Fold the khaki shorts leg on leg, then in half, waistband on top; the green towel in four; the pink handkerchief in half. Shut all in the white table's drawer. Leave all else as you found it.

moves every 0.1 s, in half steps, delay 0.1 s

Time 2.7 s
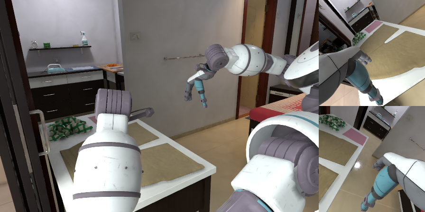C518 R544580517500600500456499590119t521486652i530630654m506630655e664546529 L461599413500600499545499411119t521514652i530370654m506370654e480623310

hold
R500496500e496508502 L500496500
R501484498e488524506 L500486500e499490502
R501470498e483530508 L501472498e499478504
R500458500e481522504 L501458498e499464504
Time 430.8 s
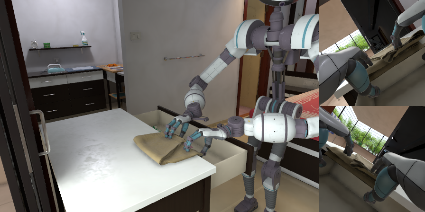C518 R516637529456577453448436444080t521508653i530608654m506608654e575597682 L539640494441577476571564530080t521492653i529392654m506392654e698598476

hold
Rm500495500 Li501501500
Lm499502500
hold
Ri499493500m499495500
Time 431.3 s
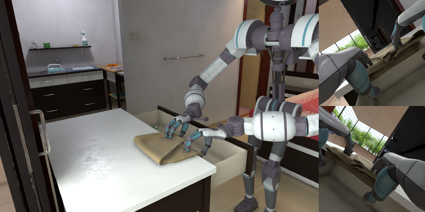C518 R516637529456577453448436444080t521508653i530608654m506608655e575596682 L539639494441577476572563529080t521492653i530392654m506392655e695592471

Lm500502500
Re483484500
Re466468501
Re456458501
Re454454500
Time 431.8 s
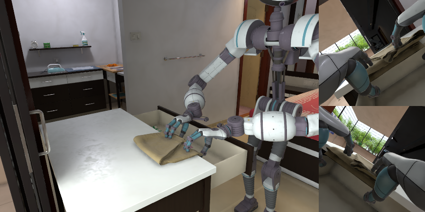C518 R516637529456577453448436444080t521508653i529608654m505608655e572594682 L539639494441577476572563529080t521492653i530392654m506392654e695592471

Re453452497 Li500501501
Re455452495
Rm501495500e456452494 Lm500501500
Re458452491
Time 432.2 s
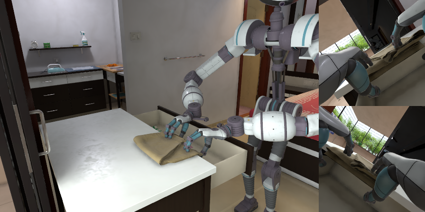C518 R516637529456576453448436444080t521508653i529608654m505608655e564586681 L539639494441577476572563529080t521492653i530392655m506392654e695592471

Re461456490
hold
Ri500494501
hold
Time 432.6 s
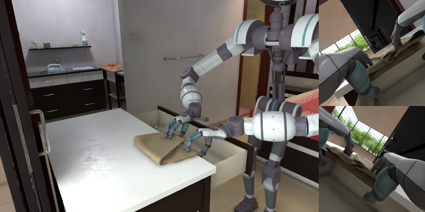C518 R516637529456576453448435444080t521508653i530608654m506608655e557578679 L539640494441577476572563529080t521492653i530392655m506391654e695592471

Li500501499
Rm500495499
hold
R501514503 L500508500
R502512504i500494500 L503508502
R504512505 L506510502
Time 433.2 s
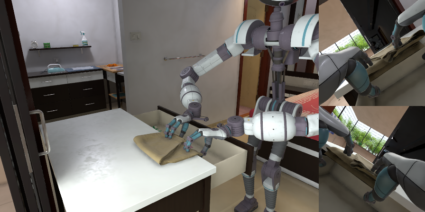C518 R516637529456577453448436444080t521508653i530608655m506608654e557578680 L539640494442578476572563530080t521492653i530391654m506391654e695592471

R505510506 L506508502
R507510507 L508508503m500503500
R507512507m500495500 L507508505i499503500m500504500
R508510506 L508508506i499503501
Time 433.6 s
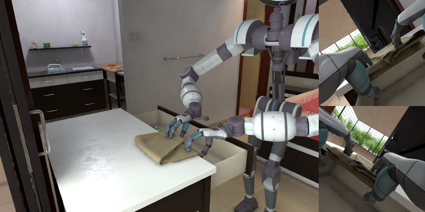C518 R517637530456577453448436444080t521508653i530608655m506608654e557578680 L540640495442578476572563529082t521492653i530390654m506390654e696592471

R508510506i500494500 L507508505m500505500
R507510505 L507508505i500504501
L503508502m501506500
hold
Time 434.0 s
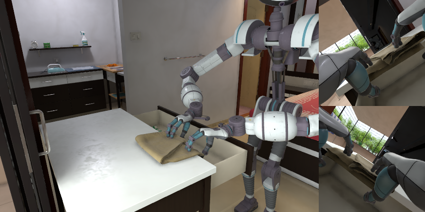C518 R518637531456577453448436444079t521508653i530608655m506608654e558578681 L542640495442577476572563529081t521492653i529390655m505390655e697593471

Li501505500
Lm500506500
Ri500495500m500496501
hold
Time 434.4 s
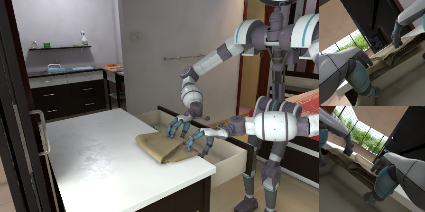C518 R518637531456577453448436444079t521508653i530607655m506607654e558578681 L542640495441577476572563529080t521492653i530392655m506391655e697593471

hold
Ri500496500m500497500 Li500504500
hold
Lm500506500
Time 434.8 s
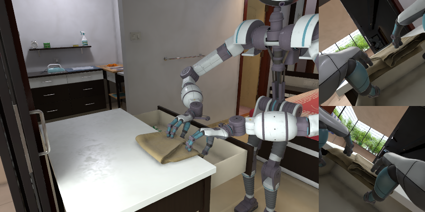C518 R518637531456577453448436444079t521508653i530607655m506607655e558578681 L542640495441577476571563529080t521492653i530392655m506391655e697593471

hold
Rm500497500
Ri500496500m500498500
hold
hold
Ri500496500 Lm500506499
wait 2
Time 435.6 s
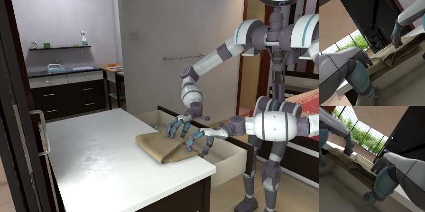C518 R518637531456577453448436444080t521508653i530608654m506608655e558578681 L542639495441577476571563529080t521492653i530392655m506392655e697593471

Ri500497500 Li499503500
Lm500505500
hold
Rm500498499 Li500503500
hold
Rt500499500i500498501m500499500 Lt500502500i500502500m500504500
R498508499501498498500i500498500m500499500 L500508500501500498500i500501500m500503500
R499508497498498499500t500498500i500499501m500500501 L500508500500500500500t500501500
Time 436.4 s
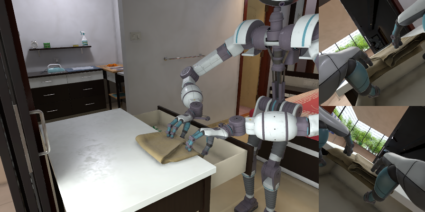C518 R518637531456577453448436444080t521508653i530609654m506609654e558578681 L542640495441577476571563529080t521492653i530392654m506392654e697593471

R501508496496498502500t501496499i500502500m500503500 L497506501501498503500t500504500i500497500m501499500
R502506494494500505500t501498500i500501501m500502501 L497504501498500506500t500501500i500500501m501502500
R500506493493500507500t500495500i500504500m500505500 L497504501498500506500t500504500i500496500m501497500
R499506494493500507500t500499500i500501500m500502500 L497504501497500508500t500500501i500499500m500499500
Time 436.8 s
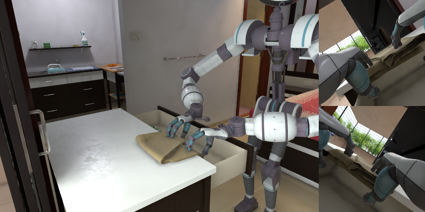C518 R519637530455574451450433445086t521505653i530611655m506611654e559580682 L541640496439575475570566529084t521495653i530390655m506391654e697594472

R498508496493500507500t500496500i500505500m500506500 L496504499497500508500t500503500i501495500m500495500
R497510498493500507500t500498500m500503500 L496508499496500509500t501500500i500499500m500498500
R493512495490500508500t500494500i500508499m500505500 L492510494496500509500t500504500i500496500m500494500
R490516493490500508500t500498500i500503499m500501500 L490514493496500509500t500502500i500498500m500497500
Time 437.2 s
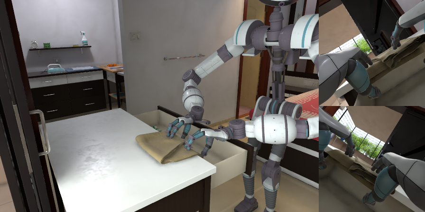C518 R518638529451569447453428449094t521501653i530615655m505616654e562584681 L540640495435571473566570527089t521497653i530387655m506388654e698597474

R488518492492500509500t500496500i500504500m500504500 L485514490496500509500t500505500i500495500m500494500
R484514491493500507500t500498500i500501500m500502500 L485514490497500508500t500501500i500498500m500498500e491508513
R484514491494500505500t500495500i500504500m500505500 L485514490498498506500t500504500i500496500m500496500e489506509
R484510491t500498500i500501500m500501500 L484508491498500506500t500502500i500498500
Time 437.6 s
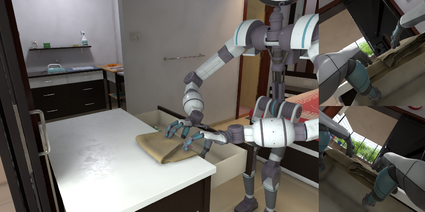C518 R516640527448563442458422454103t521497653i530620655m505620654e565588679 L537642494431566472561575525098t521501653i530383655m506383654e697599477

R484510489498500503500t500496500i500504500m500504500e496504481 L482510490t500505500i500495500m500495500
R479504485498500503500t500499500i500501500m500502500 L479504485498500503500t500502500i500499500m500498500
R474506485t500496500i500504500m501506500 L475504483t500505500i500496500m500496500
R473510484497500501500t500494499i500505499m500507500 L474508485501500503500t500506500i500495500m500494500
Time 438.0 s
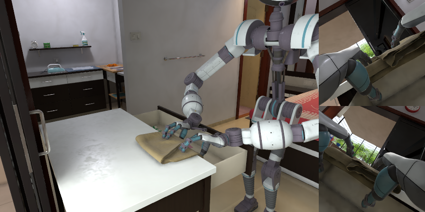C518 R512641525446560441460420456111t521492653i530624654m505623654e565589675 L534642491429564471559577524106t521505653i530379655m506379654e694600479

R468504483i500505499 L469504481t500508499i500492499m500491500
R471502482m500503500 L471502482499500502500
R476502486 L477502484e478496500
R484504491 L485502490e484496499
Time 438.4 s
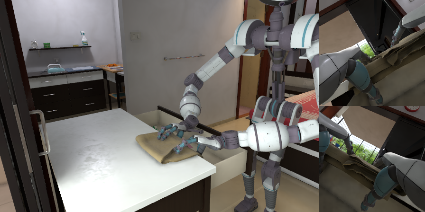C518 R506642521446559440460419457119t521487652i530629653m506630654e564590671 L528643487428563470558578524119t521513652i530371654m506371655e690600480

R493502495 Le491498499
L498500499
hold
L500502500
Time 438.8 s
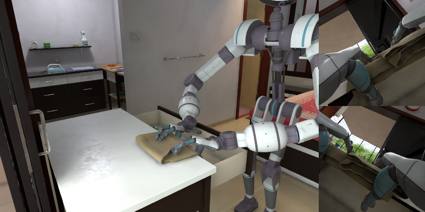C518 R504642520446559440460419457119t521487652i530630653m506630654e564590669 L526643486428562470558578524119t521513652i530371654m506370655e688600480

hold
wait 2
R500502500 L500504500
hold
hold
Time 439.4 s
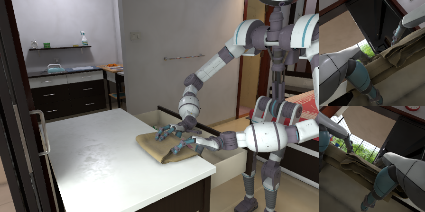C518 R504642520446559440460419457119t521487652i530630653m506630654e564590669 L526643486428562470558578524119t521513652i530371654m506370655e688600480

hold
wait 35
R502498501t501502501i500497501m500497500 L502498501t500498501i500502501m500503500
R505496503501502503500t501505501i500495501m500498500 L505496503t500495502m500502500
R508492506m500495500 L507492505i500504500m500505500
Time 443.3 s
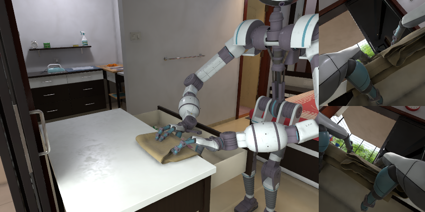C518 R504642520446559440460419457119t521487652i530628654m506629654e564590669 L526644486428562470558578524119t521513652i530372654m506371654e688600480

R510490507499500502500t500506501i500493501 L510490507502500501500t500492502i500502501m500500501
R510486507t500518504i500486502m500492501e495492511 L510488507501500503500t500479503i500512503m500506501
R510488507t500531505i499477503m500488501 L511490505t501465503i499521504m500511501
R510490507t501535503i499477501m500487500 L509490504t501464501i499523503m500513500
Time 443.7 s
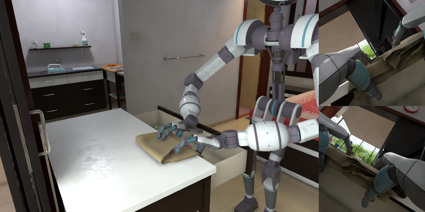C518 R506640522445558440461418457100t522499655i530616656m506623655e564590671 L528642488427562470557579524100t521498655i530380656m506375655e689600480

R510490507499500502500t501527500i500483500m500490500 L509490504t501475499i500516501m500510500
R510492507t501516498i500487499m500494500 L508492506t501485497i500510499m500507500
R507490507t500512496i500488498m500494499 L509490504t501487496i500510498m500506499
R505490506t500511496i500488498m500494499 L508488503t501480493i500520495m500516498
